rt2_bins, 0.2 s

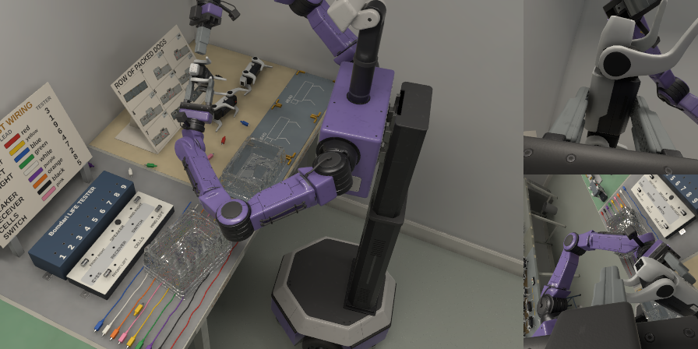R 514 39 503, -8 79 -61, 74 -37 -56, 0. L 528 18 366, 6 -79 61, -100 -6 3, 51. Base. Camera -1 1267 1411, 17 -66 -74, -96 -27 2

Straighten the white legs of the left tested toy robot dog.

0 125 152 109 128 128 129 255 128 128 128 128 128 128 143 128 128 128
